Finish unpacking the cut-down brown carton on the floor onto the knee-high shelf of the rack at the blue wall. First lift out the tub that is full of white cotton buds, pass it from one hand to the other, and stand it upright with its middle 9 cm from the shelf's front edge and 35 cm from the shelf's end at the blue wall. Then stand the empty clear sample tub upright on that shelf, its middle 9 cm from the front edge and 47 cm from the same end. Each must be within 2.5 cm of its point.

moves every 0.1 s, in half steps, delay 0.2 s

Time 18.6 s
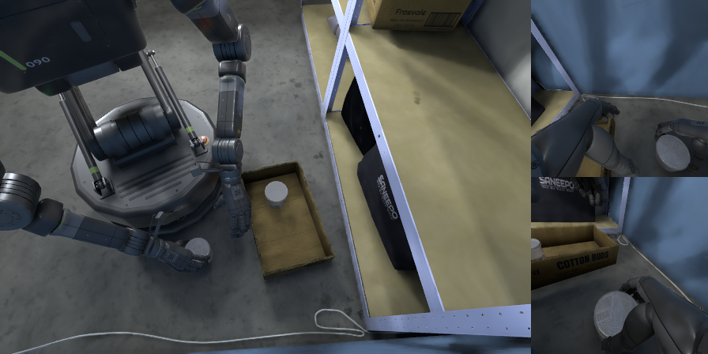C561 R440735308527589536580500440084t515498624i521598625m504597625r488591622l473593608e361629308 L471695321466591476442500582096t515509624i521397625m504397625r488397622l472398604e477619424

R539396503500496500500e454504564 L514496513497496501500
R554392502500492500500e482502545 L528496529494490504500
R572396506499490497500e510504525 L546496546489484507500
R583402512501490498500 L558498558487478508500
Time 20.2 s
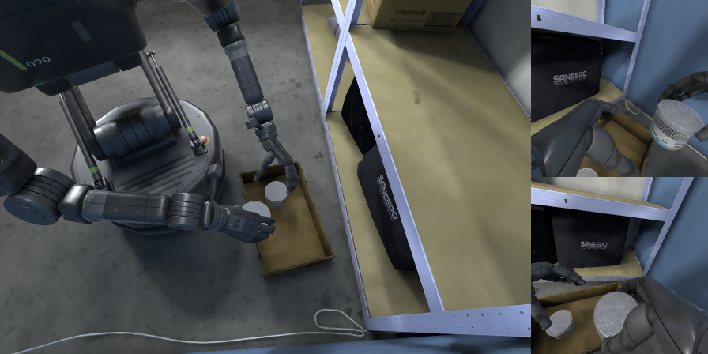C561 R498670317516589542593501464084t515498624i521598625m504597625r488591622l473593608e391623303 L510681346477566428406503534096t515509624i521397625m504397625r488397622l472398604e467605444

R560446510500494500500e570444459 L525446466489480507500
R546458508e555454470 L514462467492486506500
R526476505500498500500e533472484 L506478477
R510488501 L501490490498498499500
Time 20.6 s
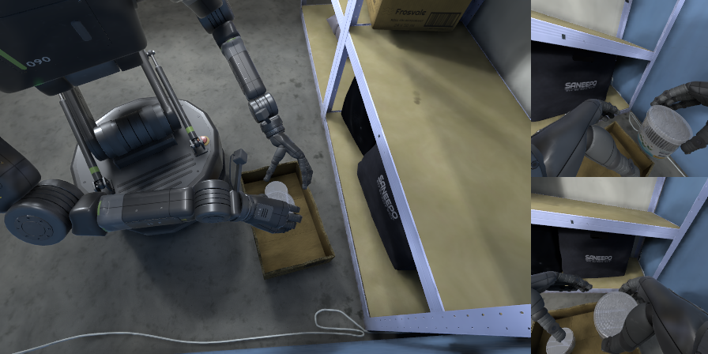C561 R512659320513589543595501469084t515498624i521598625m504597625r488591622l473593608e405612294 L517669341485558420402500518096t515509624i521397625m504397625r488397622l472398604e461608442

L499496497
hold
hold
hold
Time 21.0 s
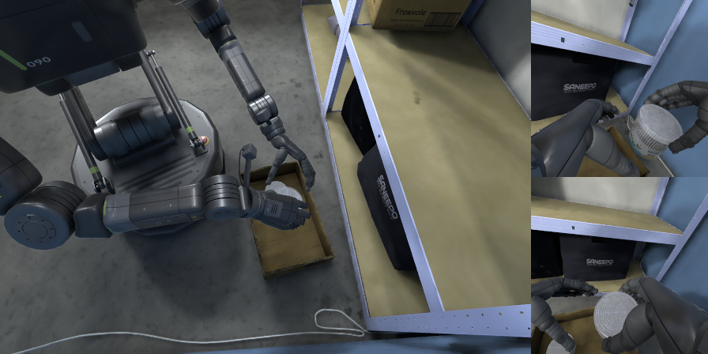C561 R514657320513589543595501470084t515498624i521598625m504597625r488591622l473593608e407611293 L518668339486557419401500517096t515509624i521397625m504397625r488397622l472398604e461609441

hold
L498496499
hold
hold
L498498499
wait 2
L495498479497500501500
L492498457493500502500
L488498437491500501500
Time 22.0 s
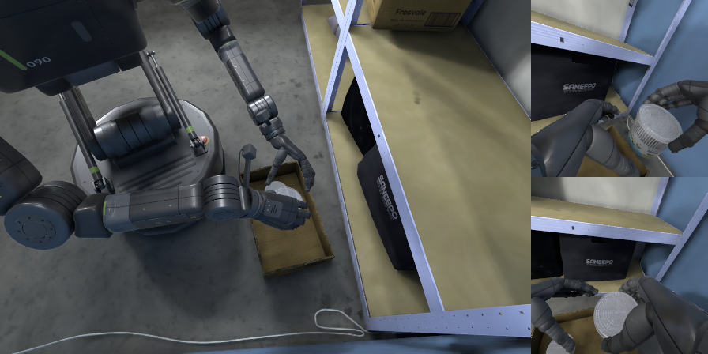C561 R514657320513589543595500470084t515498624i521598625m504597625r488591622l473593608e406611293 L517668338486557419401500517096t515509624i521397625m504397625r488397622l472398604e460609440

L489498435493500502500
L489498441496500501500
L493496453
Rt500513501i499488501m501496500 L494496475
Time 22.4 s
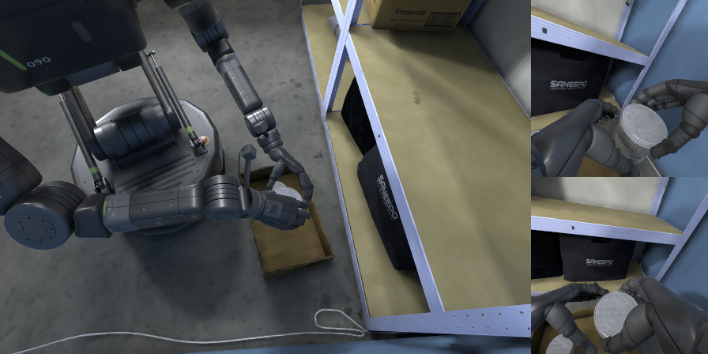C561 R514658320513589543595501470084t515498624i521598625m504597625r488591622l473593608e406611293 L515668325486553416401499517096t515509624i521397625m504397625r488397622l472398604e459616432

hold
hold
hold
L500498500t500497500i500505500m500504500r500503500l500502501
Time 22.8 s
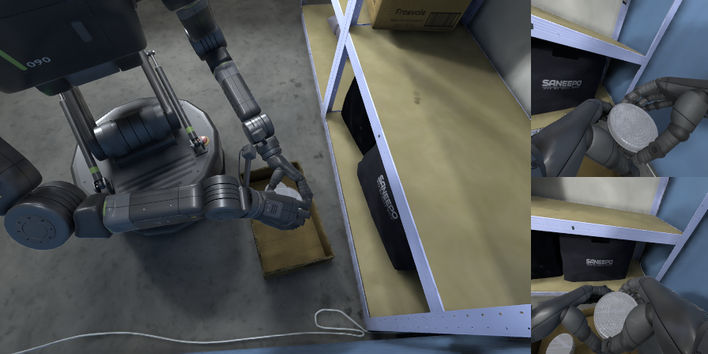C561 R514657320513589543595500470084t514497624i521597625m504596625r488591622l473593608e406611293 L515667322486553416401500517096t515509624i521397625m504397625r488397622l472398604e458618429

Lt500494500i500507500m500506500r500505500l500504502
Li500507500m500506500r500505500l500504502
Lt499495500i500507500m500506500r500505500l500505502
Lt499495500i500507500m500506500r500505500l500505502
Lt500494500i500502500m500506500r500505500l500505502
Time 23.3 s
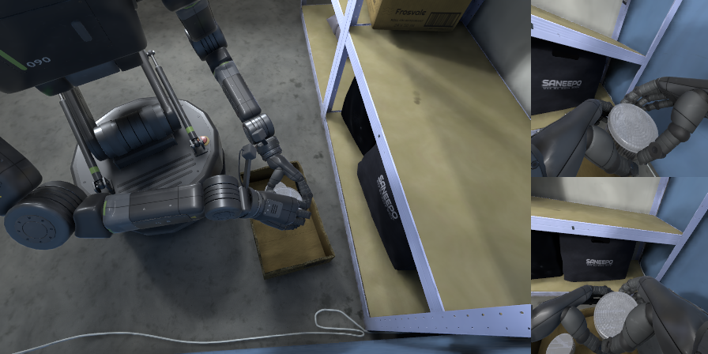C561 R514657320513589543595500470084t514497624i521597625m504596625r488591622l473593608e406611293 L515668322486553416401500517084t516503624i521405625m504403625r488402622l472404606e458618429

Lt500499500m500505500r500505500l500506501
Lt500497501i500504501m500501501r500506500l500502500
Lt500492501i500507501m500501500r500507500
Lt500486501i500509501m500502500
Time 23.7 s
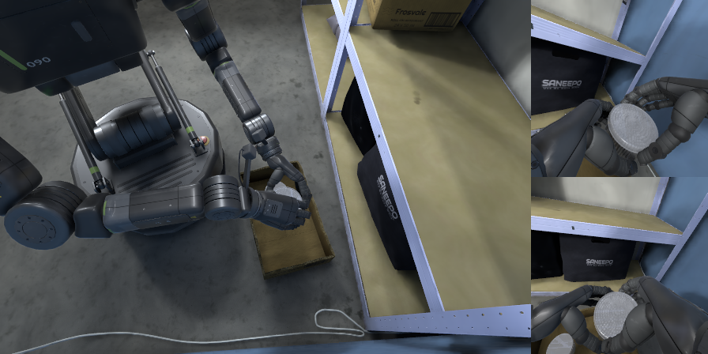C561 R514657320513589543595501470085t514497624i521597625m504596625r488591622l473593608e406611293 L515668322486553416401500517080t515502624i521406625m504408625r488408622l473413610e458618429

Lt500484501i499510501m500504500
hold
Rt502514501m501497500
Lr500502500
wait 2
Rt501507501i500495501m500499500
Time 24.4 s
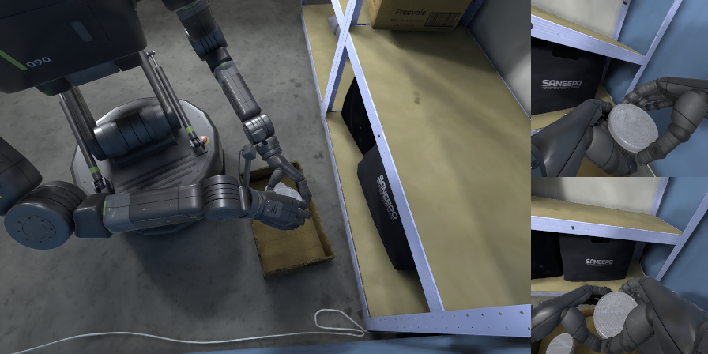C561 R514658320513589543595501470085t515497624i521597625m504596625r488591622l473593608e406611293 L515668322486553416401500517078t515500624i521407625m504408625r488413622l473412609e458618429

R500494500t499500500i500500501m499500500e503492491
Rt500499500i500501500m500501500r500501500l500501500e505488485
R500492500t500498500i500501500m500502500r500502500l500502499
Rt500498500i500502500m501503500r500503500l500503499e505488487
R498492499t500498500i500503500m500503500r500504500l500503499e504486482
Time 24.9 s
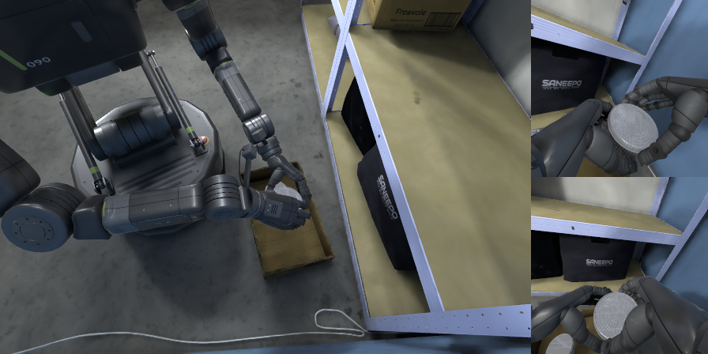C561 R514657320513589543595500470089t514494624i521598625m504597625r488592622l473594607e407610291 L515668322486553416401500517078t515500625i521407625m504408625r487413622l473412609e458618429

R496480492t501495500i500505500m500505500r500511500l500507497e504476472
R494464487t501497500i500503500r500509500l500507496e503470461
R494444475r500506500e503452444
R492438461r500502500l499503499e503440431 L499494502
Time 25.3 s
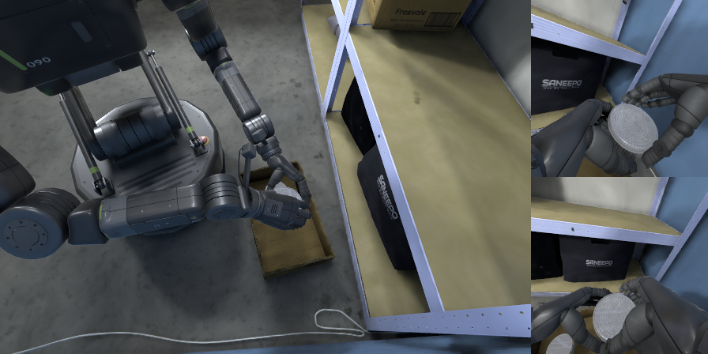C561 R514654319514589543595500470096t515490623i521604625m504603625r488602622l473600605e407606286 L515668322486553416401500517078t515500624i521407625m504408625r487413622l473412609e458618429

R489434452e500430428 L506480502500498500500
R485440452e492438438 L513462505500494500500
R485446459e489454454 L527440507500490500500
R485458469 L540430512500488500500
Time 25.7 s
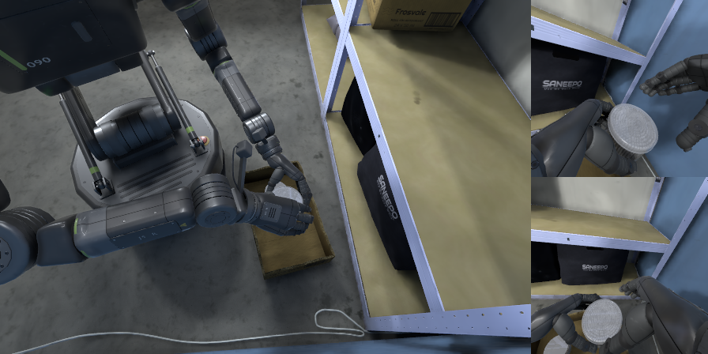C561 R512643310514589543595500469096t515490624i521602625m504603625r487604622l472602603e407594273 L516665322487553416401500515078t515500624i521407625m504408625r487413622l473412609e457618430

R492474480 L556420515502484501500e509500503
L566412517502482501500e512502496
R498496499 L572410519503478499500e513508488
L574408519501476498500e514514477
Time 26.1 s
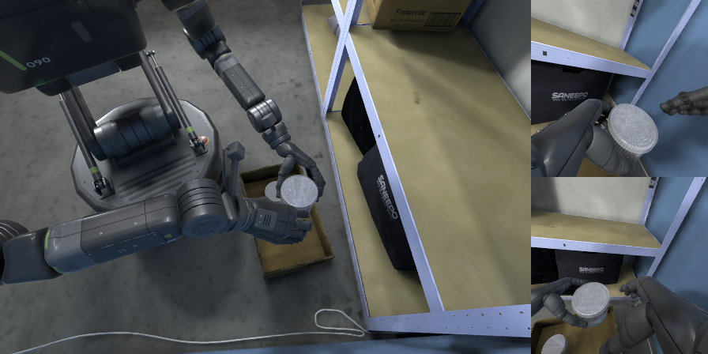C561 R511637306513589543595500470096t515490624i521602625m504603625r487604622l472603603e405591269 L526651325495554416400499505078t515500624i521407625m504408625r487413622l473412609e458617430

L576416520503476499500e521520471
L580416519502474501500e532522464
L584420521502474501500
L588424522501474498500
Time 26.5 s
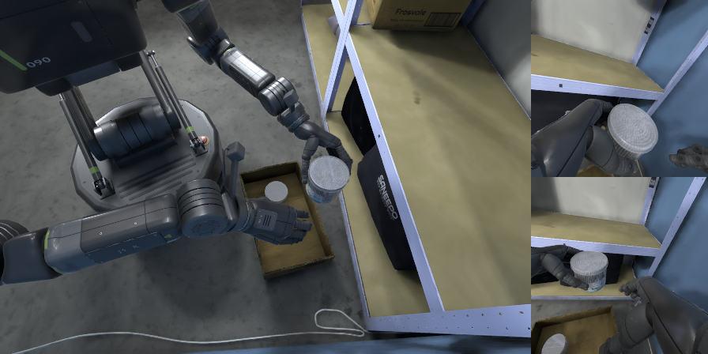C561 R511637306513589543595501470096t515490624i521602625m504603625r487604622l472603603e405591269 L541635329508555417401499490078t515500624i521407625m504408625r487413622l473412609e461620426

L590434521501474498500
L596442523503474499500
L602454523502476501500e575504461
L606464524503478499500e580498466
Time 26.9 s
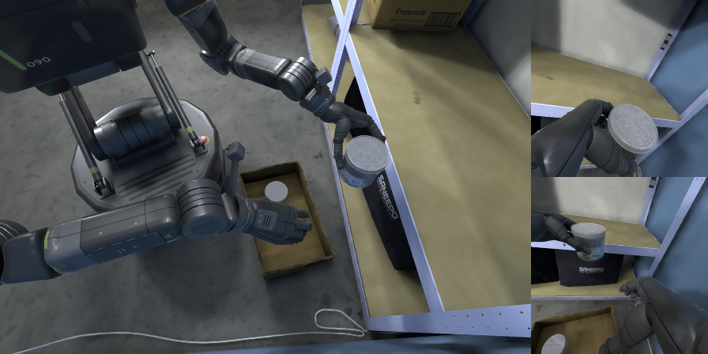C561 R511637306513589543595501470096t515490624i521602625m504603625r487604622l472603603e405591269 L559623333522555420404499473078t515500624i521407625m504408625r487413622l473412609e472624418

L606478524502480501500e573494468
L604490524503482499500e566492468
L596500521501486498500
L588510520
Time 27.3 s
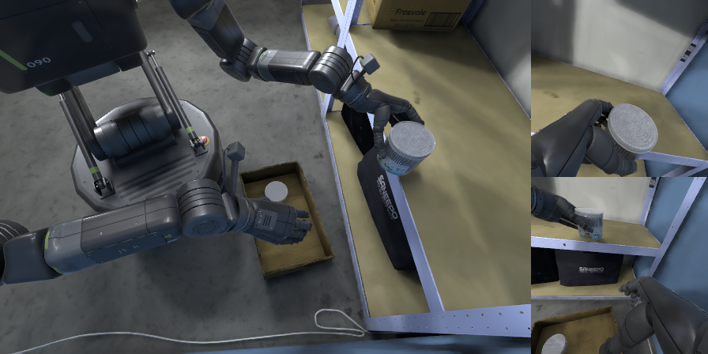C561 R511637306513589543595501470096t515490624i521602625m504603625r487604622l472603603e405591269 L580618337532557424408499461078t515500624i521407625m504408625r487413622l473412609e486622412

L574518518500496500500
L563524514
L545528510
L532528507
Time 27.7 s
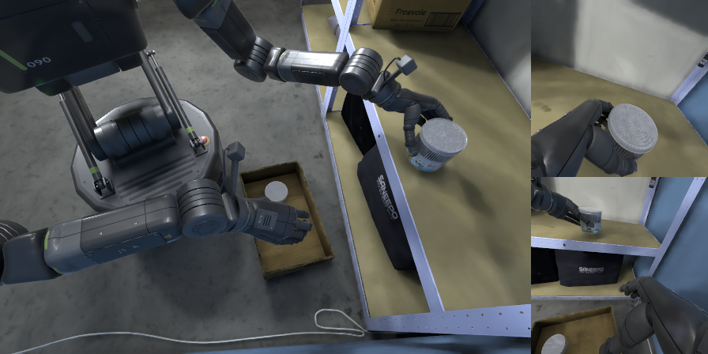C561 R511637306513589543595501470096t515490624i521602625m504603625r487604622l472603603e405591269 L596622341535557425410499457078t515500624i521407625m504408625r487413622l473412609e494620409

L515522505
L508516503
L502508501
hold
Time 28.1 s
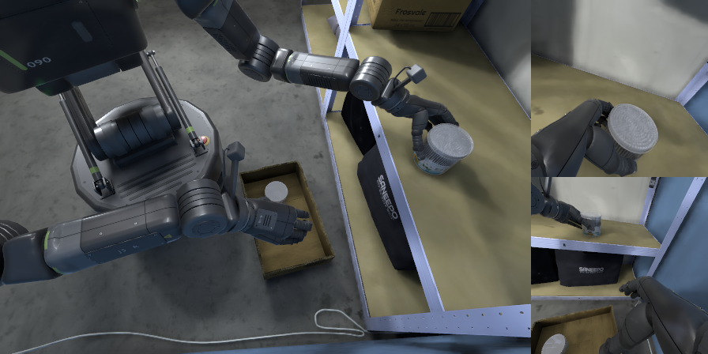C561 R511637306513589543595500470096t515490624i521602625m504603625r487604622l472603603e405591269 L600627342535557425410500457078t515500624i521407625m504408625r487413622l473412609e496619409

L497502501
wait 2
L497500501t500492501i500505501m500502500r500501500
L497498501t499500500i499500500m499500500r500499500
Lt500501500i500499500m500499500l500499500
Lt500501500i500498500m500498500r500498500l500498500
L498496499t500502500i500498500m500497500r500497500
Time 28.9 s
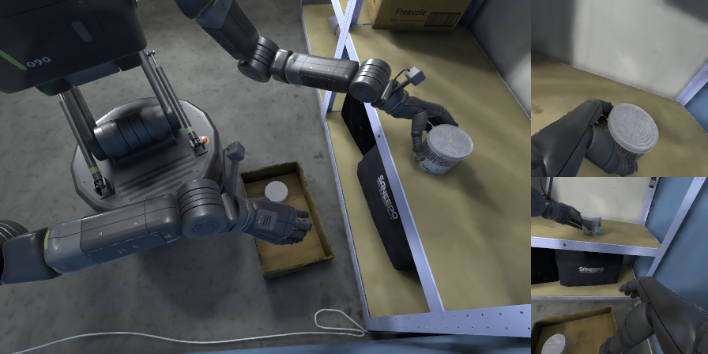C561 R511637306513589543595501470096t515490624i521602625m504603625r487604622l472603603e405591269 L600628342535557425410500457080t515502624i521406625m504407625r488412622l473411609e496619408

L497492503t499503500i500498500m500497500r500497500l500498500
L488486515t500507499i500493500m500491500r500489500l500491496
L477482530r500489500l500491496
L459476545r500490500e470494549
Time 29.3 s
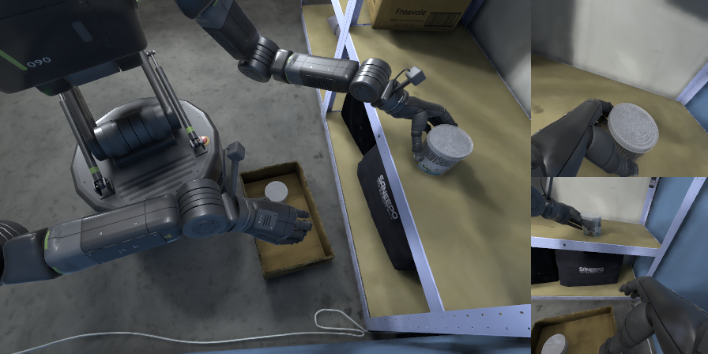C561 R511637306513589543595501470096t515490624i521602625m504603625r487604622l472603603e405591269 L600627343535557426410500457089t515506624i521401626m504402626r487407622l473408608e495619409

L442472556t500501500i500499500r500495500l499493497
L425468563
L411468562
L402476557502504501500
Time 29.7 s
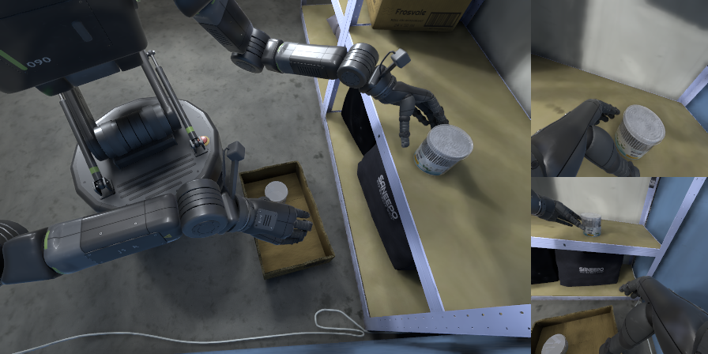C561 R511637306513589543595500470096t515490624i521602625m504603625r487604622l472603603e405591269 L590623353535557426410500457096t515509624i521398625m504397626r487397622l472399604e487618420

L393484552506508500500
L390500542508512501500e409472568
L389514533508514501500e404466562
L393534522509514503500e405468547
